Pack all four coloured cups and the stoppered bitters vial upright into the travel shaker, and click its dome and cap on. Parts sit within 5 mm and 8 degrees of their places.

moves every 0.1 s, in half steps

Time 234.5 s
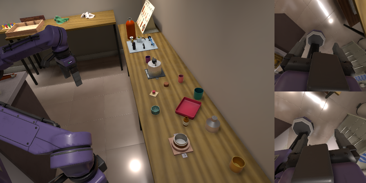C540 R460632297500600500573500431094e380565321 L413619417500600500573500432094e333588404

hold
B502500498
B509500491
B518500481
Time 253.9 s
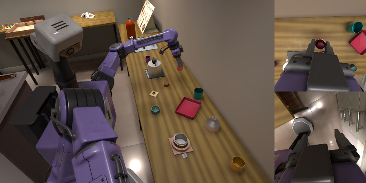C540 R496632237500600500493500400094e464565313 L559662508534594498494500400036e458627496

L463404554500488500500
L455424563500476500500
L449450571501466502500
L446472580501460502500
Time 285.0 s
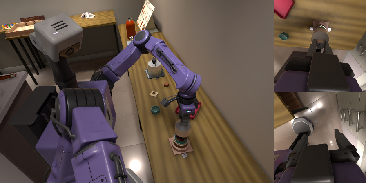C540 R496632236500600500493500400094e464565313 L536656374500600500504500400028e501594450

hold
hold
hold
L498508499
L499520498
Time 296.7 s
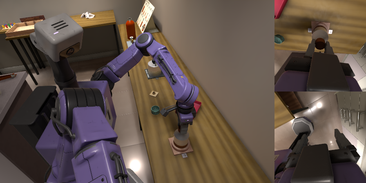C540 R496632237500600500493500400094e464565313 L536669374500600500505500400034e503597449

L500526500
L500524500
L498522501
hold
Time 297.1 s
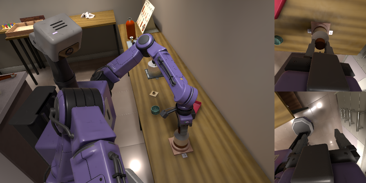C540 R495631237500600500493500400094e464565313 L536671374501600500505500400034e504598450

hold
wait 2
L499512498
L499506498
L499500498
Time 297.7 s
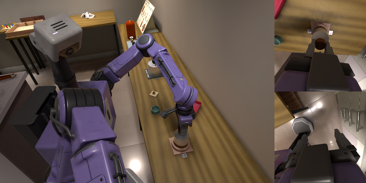C540 R496632237500600500493500400094e464565313 L536671374501600500505500400034e504598450

L500496500501500502515
hold
hold
L498498501
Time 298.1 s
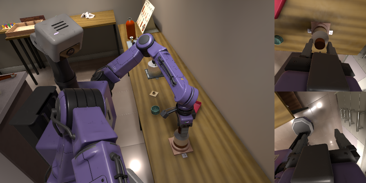C540 R496632236500600500493500400094e464565313 L536671374500600500505500400049e503598449

L498496501
L500488500
L498474501
L493448504e488482508
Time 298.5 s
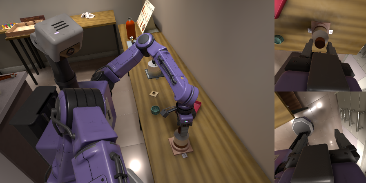C540 R496632237500600500493500400094e464565313 L535669374500600500505500400049e503597449

L482426509500500500540e477472515
L458420522500500500540e464468533
L434432538500500500536
L418452546
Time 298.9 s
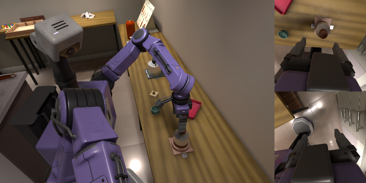C540 R496632236500600500493500400094e464565313 L530656377500600500505500400094e497592454

L416468547
L432482538e461494546
L451490526
L475496513
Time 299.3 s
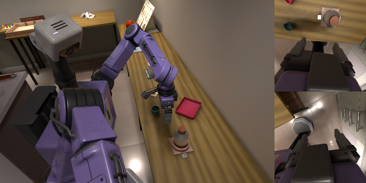C540 R496632237500600500493500400094e464565313 L517652384501600500505500400094e489590463

L489500505
hold
hold
hold
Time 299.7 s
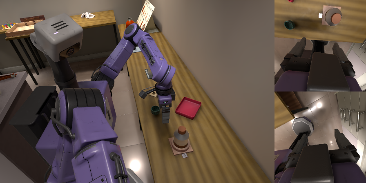C540 R496632236500600500493500400094e464565313 L516652385500600500505500400094e489590464

hold
hold
hold
hold
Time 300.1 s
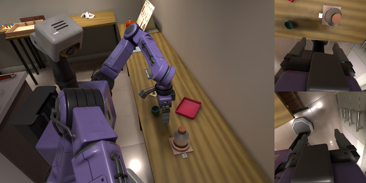C540 R496632237500600500493500400094e464565313 L516652385500600500505500400094e489590464

hold
hold
hold
hold
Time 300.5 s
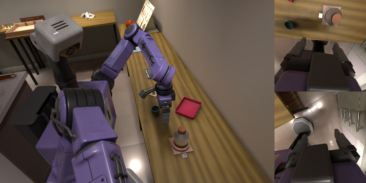C540 R496632236500600500493500400094e464565313 L516652385500600500505500400094e489590464

done
